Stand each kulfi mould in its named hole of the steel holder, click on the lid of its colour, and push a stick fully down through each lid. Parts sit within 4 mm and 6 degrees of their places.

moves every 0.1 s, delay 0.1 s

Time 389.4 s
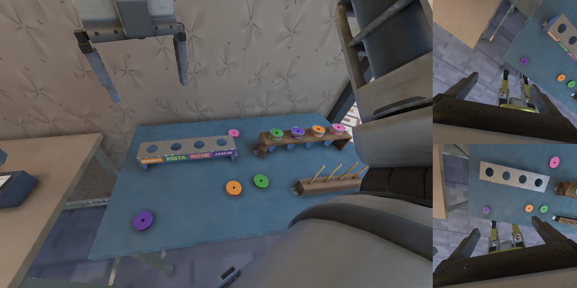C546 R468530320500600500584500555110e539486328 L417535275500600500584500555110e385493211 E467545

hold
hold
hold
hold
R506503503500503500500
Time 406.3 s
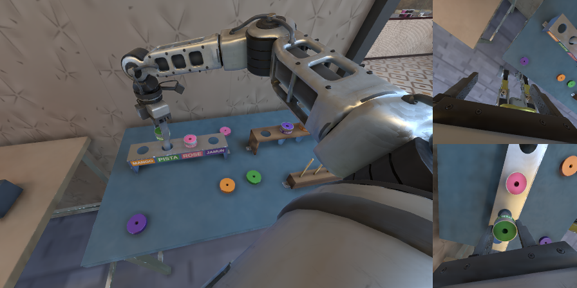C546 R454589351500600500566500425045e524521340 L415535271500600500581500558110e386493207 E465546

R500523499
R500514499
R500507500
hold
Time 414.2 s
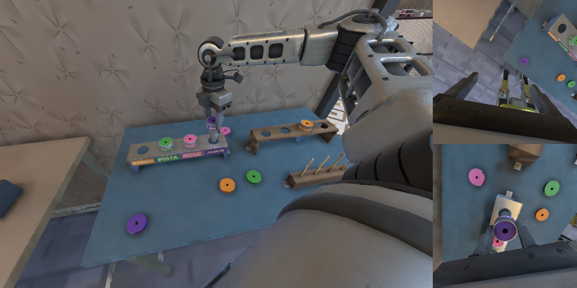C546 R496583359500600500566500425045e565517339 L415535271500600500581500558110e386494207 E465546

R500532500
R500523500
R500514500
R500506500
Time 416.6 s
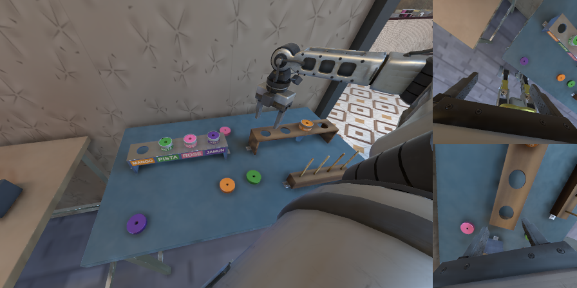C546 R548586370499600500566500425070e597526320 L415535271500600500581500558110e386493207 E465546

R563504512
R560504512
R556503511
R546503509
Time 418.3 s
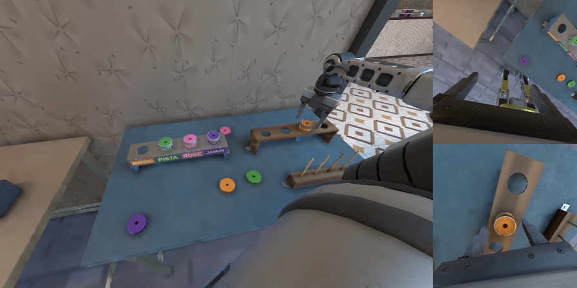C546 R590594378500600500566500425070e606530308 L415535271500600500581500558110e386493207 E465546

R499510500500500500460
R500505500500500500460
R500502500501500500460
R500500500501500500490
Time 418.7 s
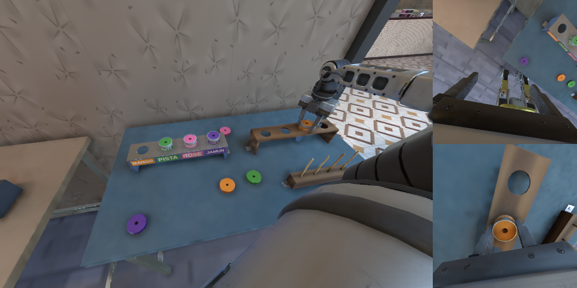C546 R590598378500600500566500425045e606530309 L415535271500600500581500558110e386493207 E465546

R500499500500500500490
R500492500500500500490
R500482500
R500469500
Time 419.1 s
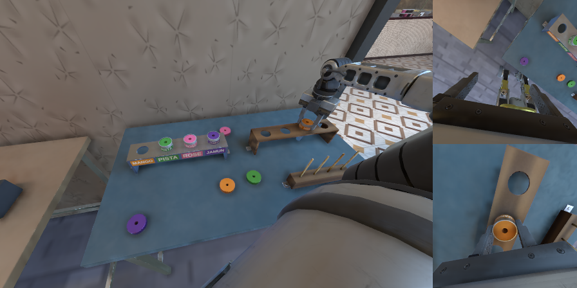C546 R590596378500600500566500425045e606530309 L415535271500600500581500558110e386493207 E465546

R499459500
R498460500
R494468499
R479478496
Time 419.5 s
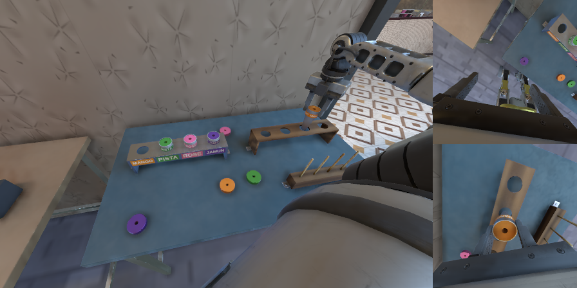C546 R589579378500600500566500425045e606530308 L415535271500600500581500558110e386493207 E465546

R462484493
R448489490
R440493488
R437495488
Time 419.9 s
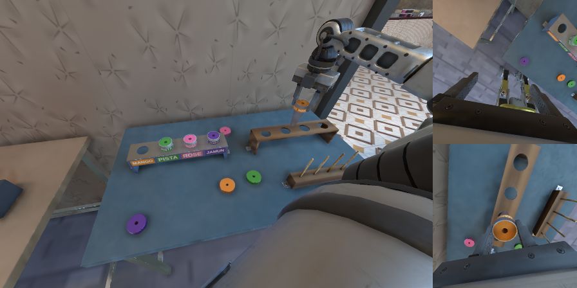C546 R571573374501600501566500425045e605528310 L415535271500600500581500558110e386493207 E465546

R436496488
R436497487
R436497487e475487525
R437497487e472483525
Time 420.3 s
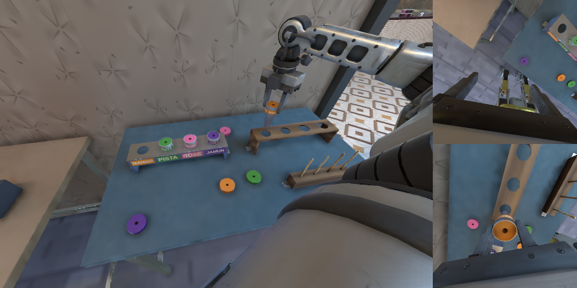C546 R543572369501600500566500425045e598525319 L415535271500600500581500558110e386493207 E465546

R437496488
R437496488
R437497488
R437497488
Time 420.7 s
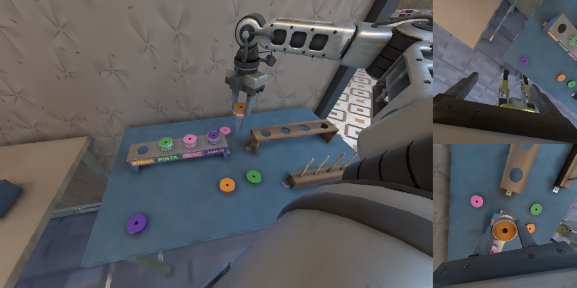C546 R515570363501600500566500425045e583518331 L415535271500600500581500558110e386493207 E465546

R437497487
R436497487e447487515
R436496488
R437495488
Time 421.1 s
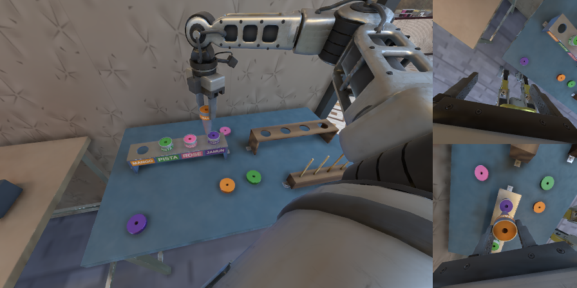C546 R487569357501600500566500425045e560513340 L415535271500600500581500558110e386493207 E465546

R437497488
R437497488
R437499487
R440502488
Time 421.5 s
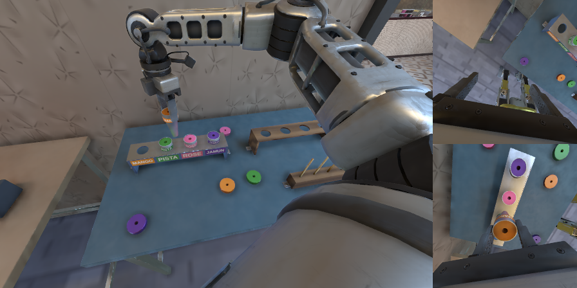C546 R460567352501600500566500425045e534511341 L415535271500600500581500558110e386493207 E465546

R445508489
R457513492
R471517496
R486516499
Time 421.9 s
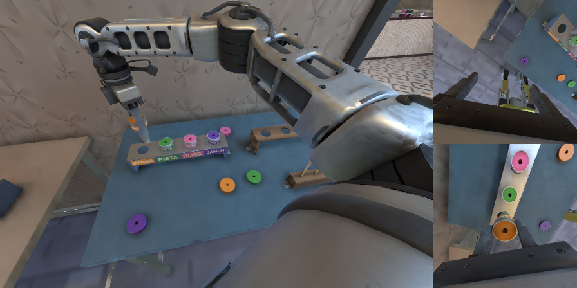C546 R438571347500600500566500425045e510514334 L415535271500600500581500558110e386493207 E465546

R495512500
R499507500
hold
hold
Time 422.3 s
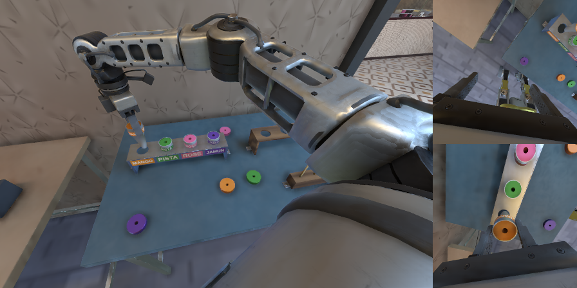C546 R435576346500600500566500425045e506517332 L415535271500600500581500558110e386493207 E465546

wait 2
R495505499
R490513498
R492526498
R497537500
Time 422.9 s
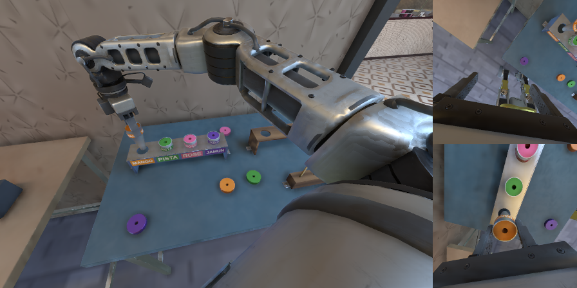C546 R433579346500600500566500425045e504519331 L415535271500600500581500558110e386493207 E465546

R500538500
R500533500
R500524500
R500515500
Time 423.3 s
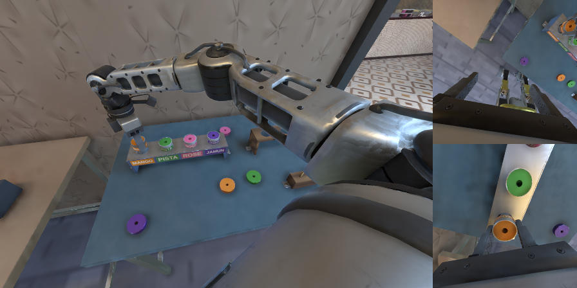C546 R433594346500600500566500425045e502527330 L415535271500600500581500558110e386493207 E465546

R500506500
hold
hold
R500502500500500500525
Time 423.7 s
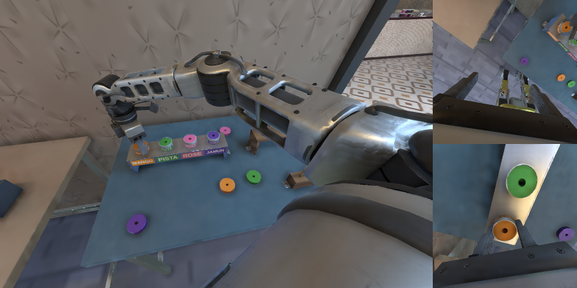C546 R433598346500600500566500425045e502529330 L415535271500600500581500558110e386493207 E465546

hold
hold
hold
R500495500
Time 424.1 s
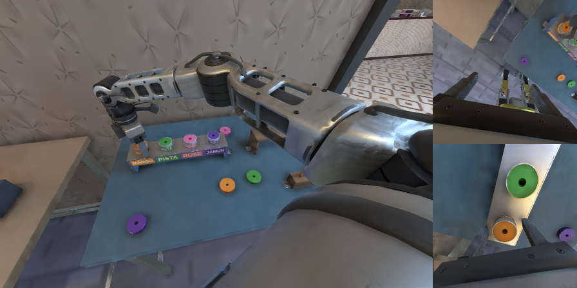C546 R433598346500600500566500425070e502530330 L415535271500600500581500558110e386493207 E465546

R501488501
R506481504e507486504 Le500500501
R514476508
R523477514
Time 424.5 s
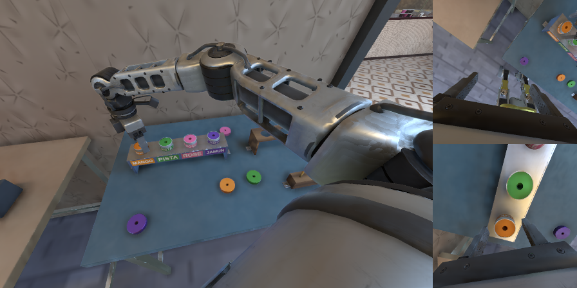C546 R434592347500600500566500425070e503526331 L415535271500600500581500558110e386494207 E465546

R532484520
R541492525499500500507
R548499530
R552504532
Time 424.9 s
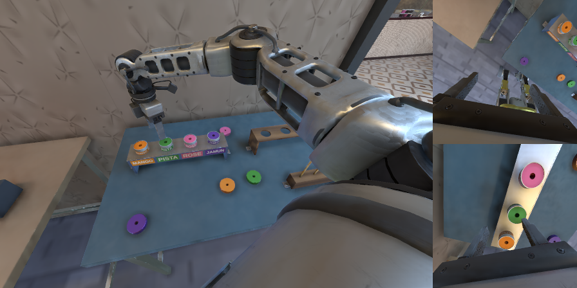C546 R450586357500600500566500425070e517521338 L415535271500600500581500558110e386494207 E465546

R553507532
R553508532
R552509532
R552509532e535502501
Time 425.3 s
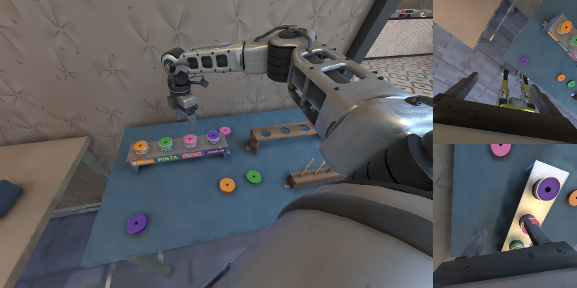C546 R473589371500600500566500425077e536522342 L415535271500600500581500558110e386494207 E465546

R552509532e532500499
R550511531
R547516529
R541522525
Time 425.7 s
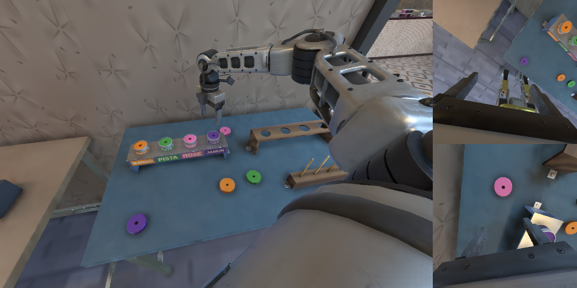C546 R495594385500600500566500425077e550524343 L415535271500600500581500558110e386494207 E465546

R533526520
R522529514
R513529508
R506524504
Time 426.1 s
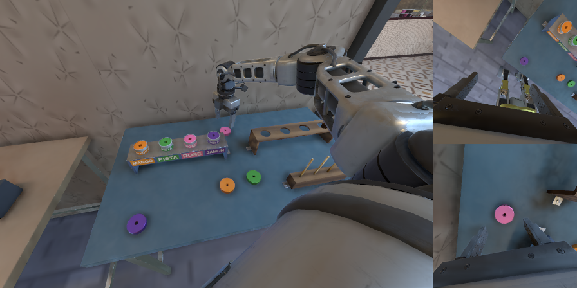C546 R508606393500600499566500425077e555530342 L415535271500600500581500558110e386494207 E465546

R502517502
R500510500
hold
hold
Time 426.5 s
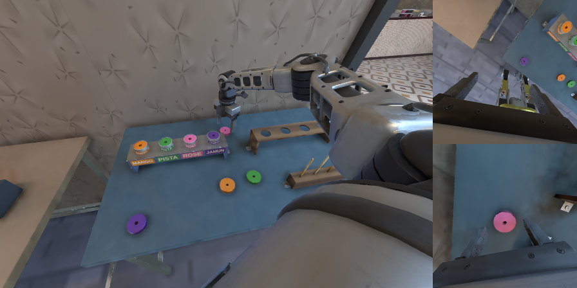C546 R509613393500600500566500425077e553534342 L415535271500600500581500558110e386494207 E465546

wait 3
R500504500
R499509500
R499512500
R499513500
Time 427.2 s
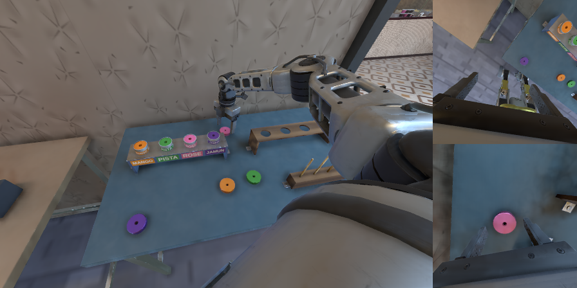C546 R509614393500600500566500425077e553535342 L415535271500600500581500558110e386494207 E465546

R500511500
R500507500501500500460
R500504500501500500460
R500502500500500500460
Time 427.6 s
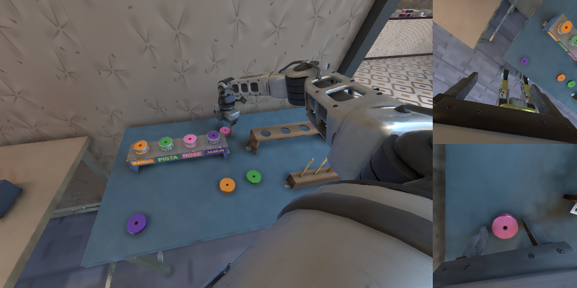C546 R509619393500600500566500425060e551537342 L415535271500600500581500558110e386494207 E465546

R500501500500500500490
R500500500500500500490
R500494500500500500490
R500485499
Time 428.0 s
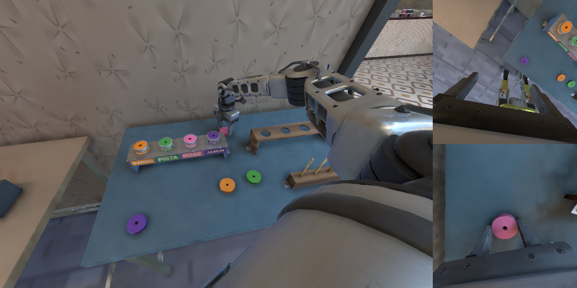C546 R509619393500600500566500425052e551537342 L415535271500600500581500558110e386494207 E465546

R497471497
R494461493
R488459487
R483462481
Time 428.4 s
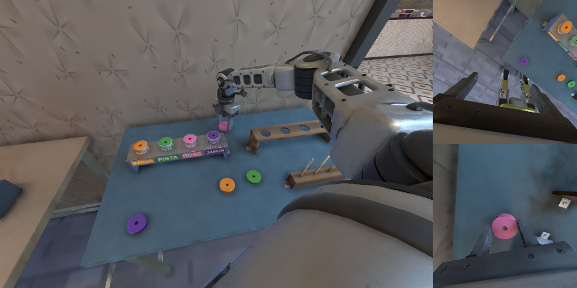C546 R507608392500600501566501425052e555531342 L415535271500600500581500558110e386494207 E465546

R477467473e501480500
R472472467
R465477462499500500500
R462482458
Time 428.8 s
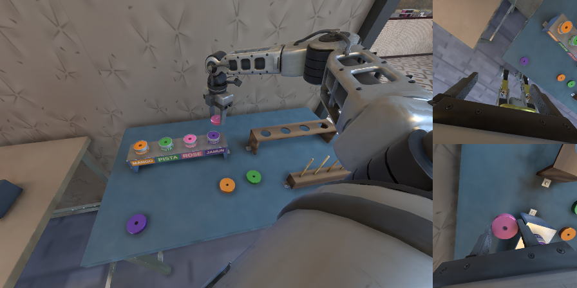C546 R497593381500600501566501425052e557523342 L415535271500600500581500558110e386494207 E465546

R462487457
R464490460
R470495467
R478500475
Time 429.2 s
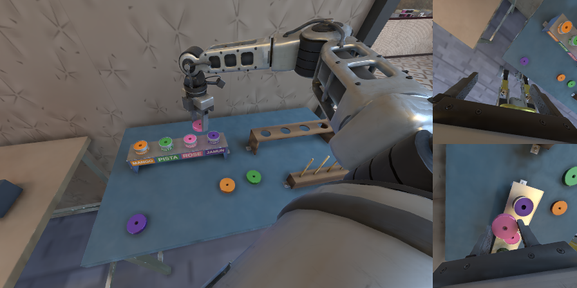C546 R480586361500600500566500425052e548519342 L415535271500600500581500558110e386494207 E465546

R487504485
R493506493
R497505497
hold
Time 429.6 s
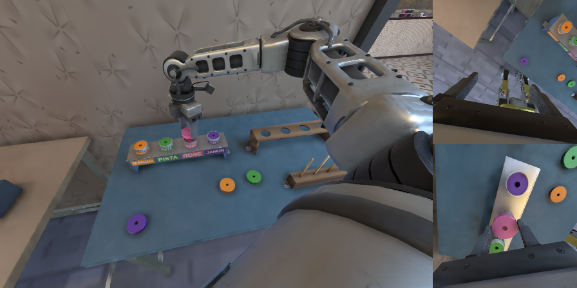C546 R475587355500600500566500425052e545520343 L415535271500600500581500558110e386494207 E465546

hold
hold
hold
R501505500
R501511500
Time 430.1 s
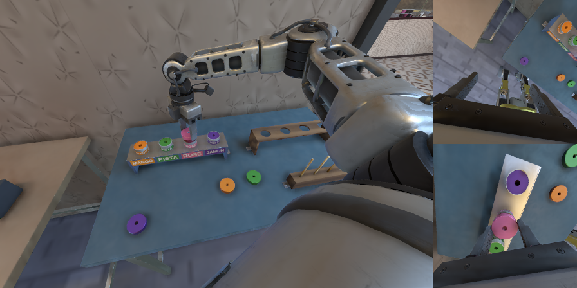C546 R474588355500600500566500425052e545520343 L415535271500600500581500558110e386494207 E465546

R501514500
R500513500e498501500
R500509500e498499500
R499505500500500500515e499501500
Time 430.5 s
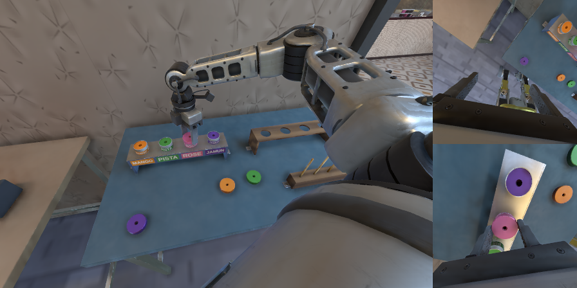C546 R475594355500600500566500425052e544522343 L415535271500600500581500558110e386493207 E465546

hold
hold
hold
hold
R500495500
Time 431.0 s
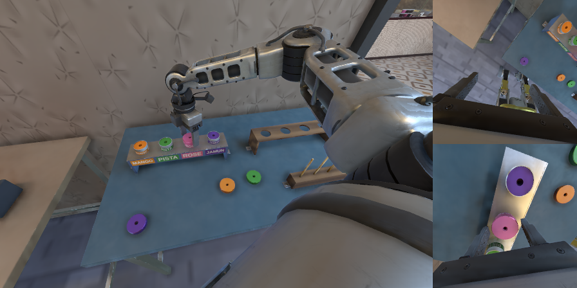C546 R475595355500600500566500425067e544522343 L415535271500600500581500558110e386494207 E465546

R500490500
R500488500
R500490500
hold
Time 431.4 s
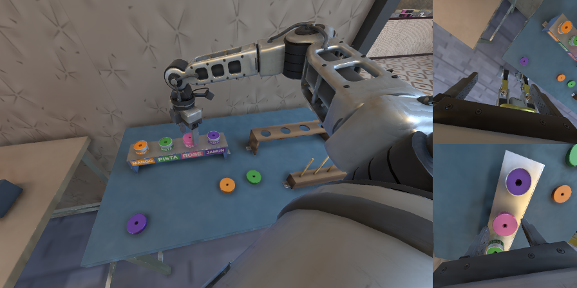C546 R475591355500600500566500425067e544521343 L415535271500600500581500558110e386494207 E465546

hold
R500501500500500500460
R500501500500500500460
R500500500500500500473
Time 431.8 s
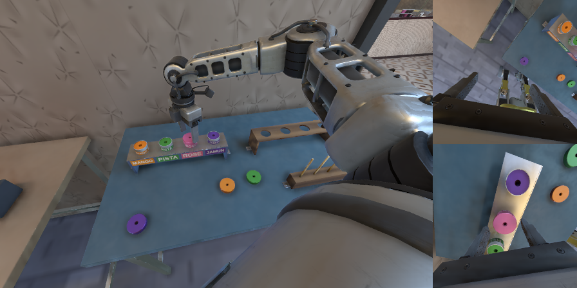C546 R475590355500600500566500425053e544520343 L415535271500600500581500558110e386494207 E465546

hold
R500501500
R500505500
R500509500
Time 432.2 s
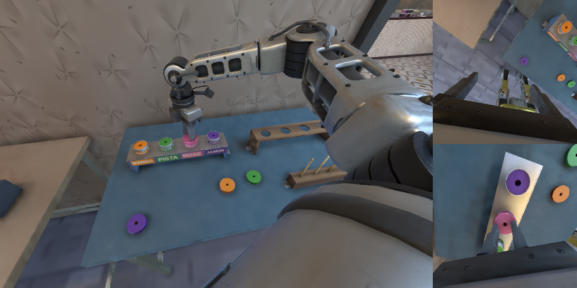C546 R475590355500600500566500425026e544520343 L415535271500600500581500558110e386494207 E465546

R500507500
hold
hold
R500508500
R500513500
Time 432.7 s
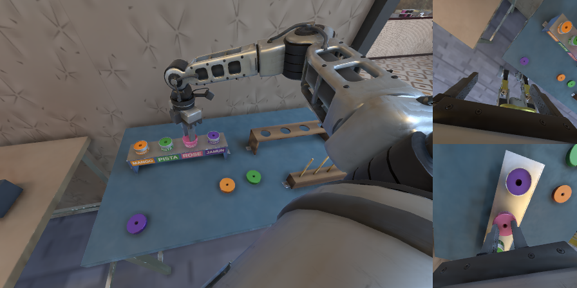C546 R474592355500600500566500425026e544521343 L415535272500600500581500558110e386494207 E465546

R500518500
R500521500
R500522500
hold
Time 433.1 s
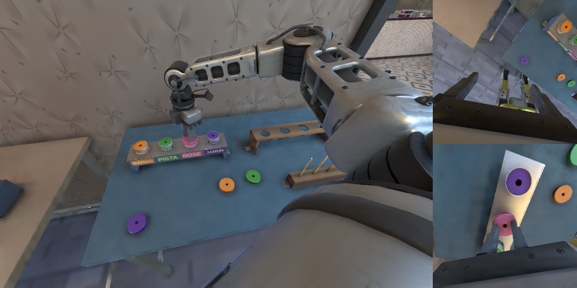C546 R474592356500600501566501425026e543522344 L415535272500600500581500558110e386494208 E465546

hold
R500514500
R500506500
R500499500
R500493500
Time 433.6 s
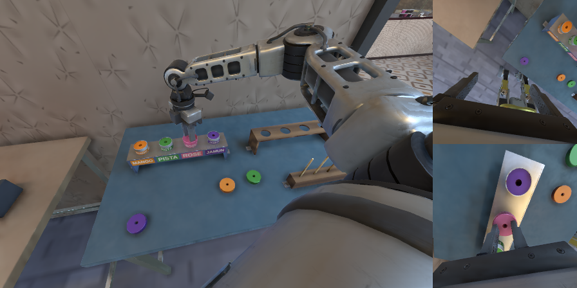C546 R475592355500600500566500425026e544521343 L415535271500600500581500558110e386494207 E465546

R505488498
R512488495
R526493489
R540498483500500500540
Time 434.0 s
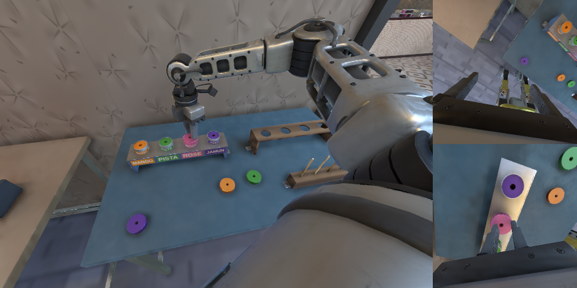C546 R481587352500600500566500425026e551519342 L415535271500600500581500558110e386493207 E465546

R552504479500500500540
R557507476500500500540e556502484
R558509475500500500513
R557511475
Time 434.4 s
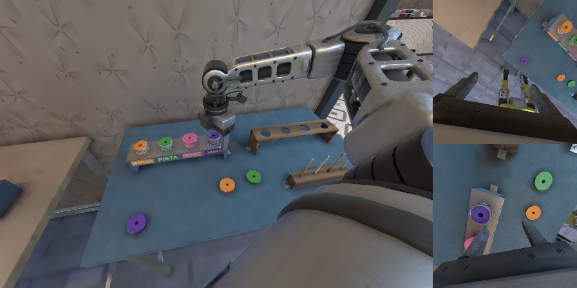C546 R501590344499600500566501425077e569520338 L415535271500600500581500558110e386494207 E465546

R555516477
R551520479499500499500
R542526482
R532530486
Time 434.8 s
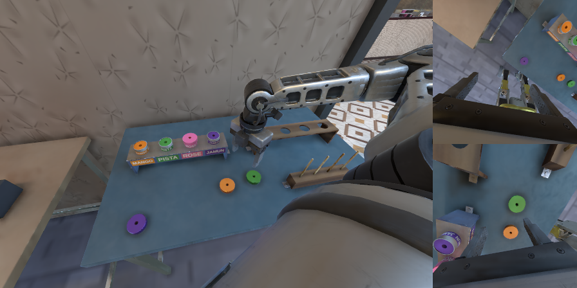C546 R524597334499600500566501425077e592526325 L415535271500600500581500558110e386494207 E465546

R521531491
R512529495
R506522498
R502514500
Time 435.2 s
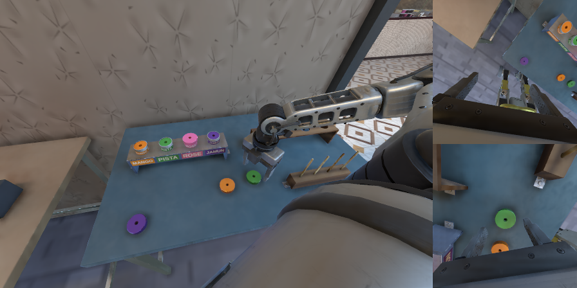C546 R533610330500600500566500425077e599529318 L415535271500600500581500558110e386494207 E465546

R500507500
hold
hold
R500500500
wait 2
R499504500
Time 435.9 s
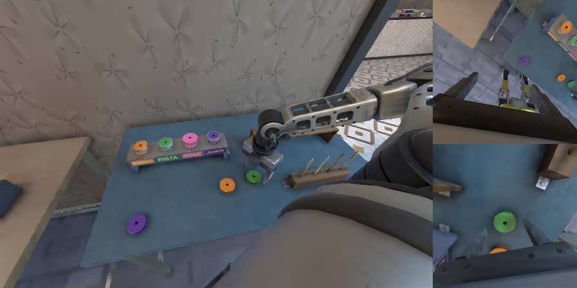C546 R533613330500600500566500425077e598529319 L415535271500600500581500558110e386494207 E465546

R499509500
R500512500
R500513500
R500511499
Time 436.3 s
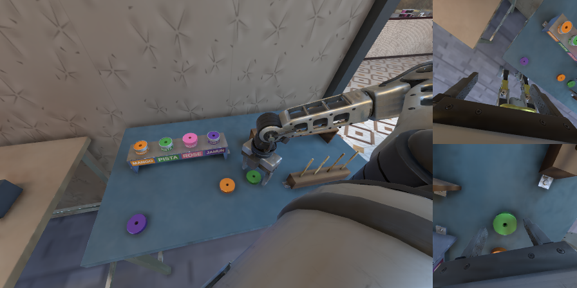C546 R532616330500600500566500425077e597530320 L415535271500600500581500558110e386494207 E465546

R500507500500500500460
R500504500500500500460
R500501500500500500460
R500501499500500500490
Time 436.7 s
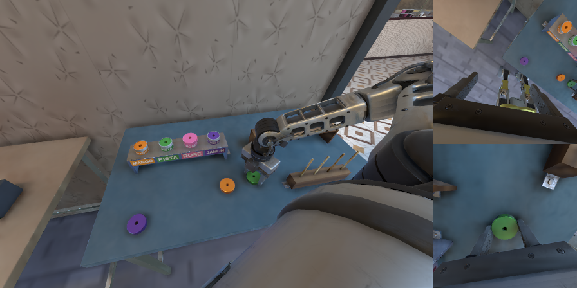C546 R532619330500600500566500425052e596530321 L415535271500600500581500558110e386494207 E465546

R500500500500500500490
R500493500500500500490
R499484500
R495472501
R489463503
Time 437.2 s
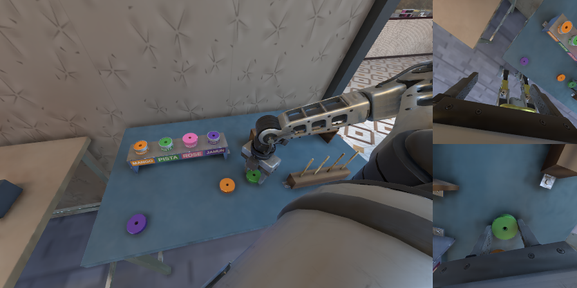C546 R532616330500600500566500425052e597530320 L415535271500600500581500558110e386494207 E465546

R482462505
R474465506
R465471509
R457476512
